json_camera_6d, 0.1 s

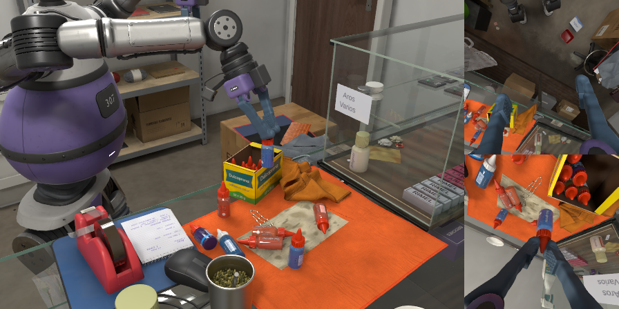R 72 -48 873, 44 88 19, 50 -42 76, 8. L -104 -302 1154, 1 88 48, 22 -47 85, 100. Camera 564, -1 -88 -48
{"right": {"position": [0.072, -0.048, 0.873], "rotation": [-0.743, 0.237, 0.626, 0.505, -0.416, 0.756], "gripper": 0.008}, "left": {"position": [-0.104, -0.302, 1.154], "rotation": [-0.975, -0.098, 0.199, 0.222, -0.473, 0.853], "gripper": 0.100}}

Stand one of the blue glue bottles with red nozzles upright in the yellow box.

{"right": {"position": [0.051, -0.082, 0.904], "rotation": [-0.728, 0.226, 0.647, 0.535, -0.404, 0.742], "gripper": 0.006}, "left": {"position": [-0.104, -0.302, 1.155], "rotation": [-0.975, -0.098, 0.200, 0.222, -0.472, 0.853], "gripper": 0.100}}
